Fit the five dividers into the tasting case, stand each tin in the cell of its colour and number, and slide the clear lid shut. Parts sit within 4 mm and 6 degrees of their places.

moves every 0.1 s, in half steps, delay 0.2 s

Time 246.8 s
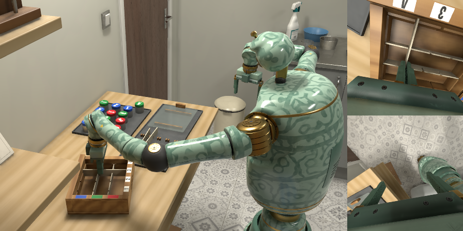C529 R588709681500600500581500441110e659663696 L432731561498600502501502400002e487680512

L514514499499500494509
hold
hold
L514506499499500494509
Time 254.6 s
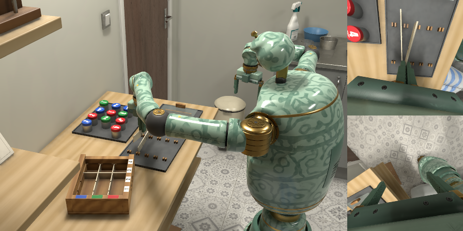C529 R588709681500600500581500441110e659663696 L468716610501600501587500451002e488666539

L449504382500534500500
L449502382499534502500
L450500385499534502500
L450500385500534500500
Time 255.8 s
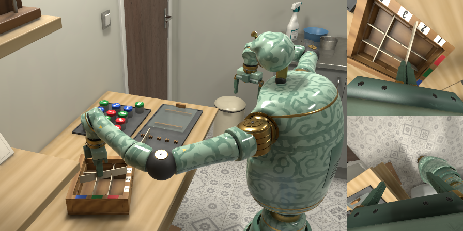C529 R588709681500600500581500441110e659663696 L436717539500600501534501406002e492673492

hold
hold
hold
hold
hold
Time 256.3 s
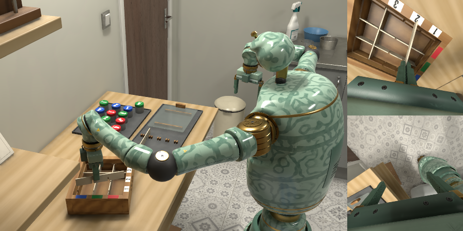C529 R588709681500600500581500441110e659663696 L433717534499600501529501404002e492673491

hold
L502500501
hold
L500500500
hold
L498508499
L497528500500502500500
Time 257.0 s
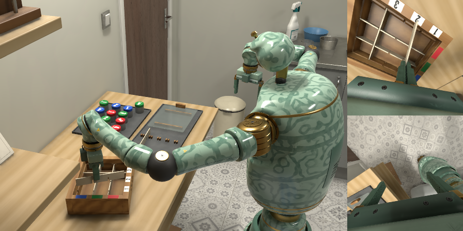C529 R588709681500600500581500441110e659663696 L433717534499600501529501404002e492673491

L497534500500510500500
L498522499500524500500
L501512498500534500500
L501512498500536500500
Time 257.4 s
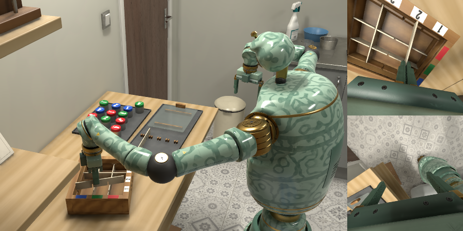C529 R588709681500600500581500441110e659663696 L433723534499600501523501403002e492675492

L500512500500526500500
L500512500500512500500
L501516498
L501526498
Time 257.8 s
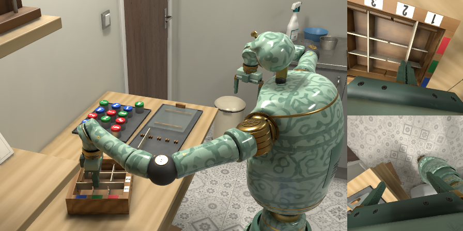C529 R588709681500600500581500441110e659663696 L433725534499600501501501400002e492677492

L500534500
L500536500
L503528500
L503512500
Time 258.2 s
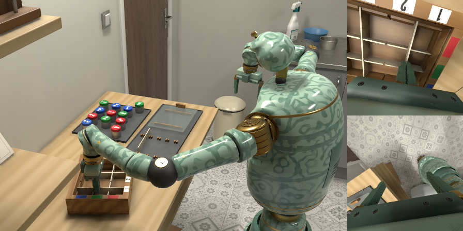C529 R588709681500600500581500441110e659663696 L433732534500600501501501400002e492680492

L500502500
hold
hold
L500502500501500498524
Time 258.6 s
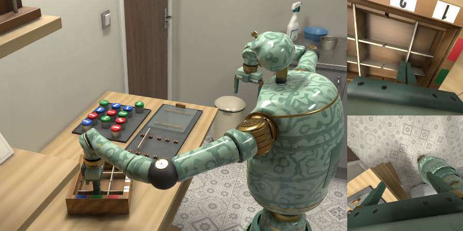C529 R588709681500600500581500441110e659663696 L433734534499600501501501400002e493681492

hold
hold
hold
L501482498
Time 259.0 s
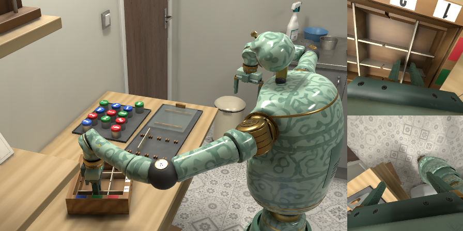C529 R588709681500600500581500441110e659663696 L433735534500600501501501400026e493682492

L500456500
L504432508499496502500
L511418525499490502500
L522434552500480500500e487462518
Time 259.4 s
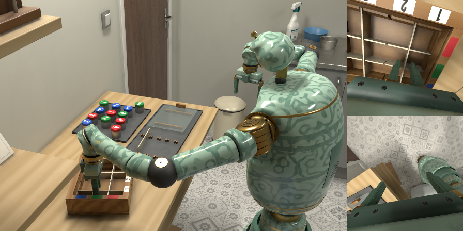C529 R588709681500600500581500441110e659663696 L433729534500600501501501400026e492680492

L533474582500466500500e484476531
L539502600498458499500e484492544
L541510604498456499500e485500553
L541508604500456500500
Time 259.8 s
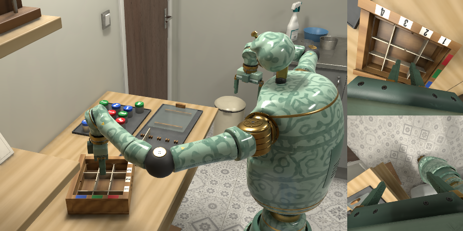C529 R588709681500600500581500441110e659663696 L438718548499600501521501402026e490673496

L544508604500456500500
L544508604500456500500
L541508604501456498500
L541508604501454498500
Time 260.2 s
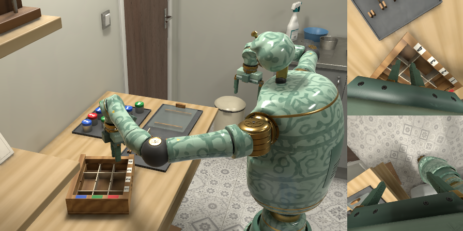C529 R588709681500600500581500441110e659663696 L448720572500600500552500414026e487673508

L541508604502456501500
L542508605502456501500
L544508604500456500500
L541508601500456500500
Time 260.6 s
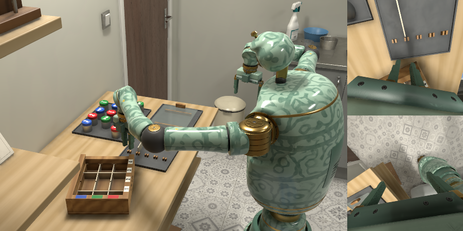C529 R588709681500600500581500441110e659663696 L457723595501600500577500437026e486672526

L539506600502458501500
L535506586502464501500
L526504563502474501500
L515502536502484501500
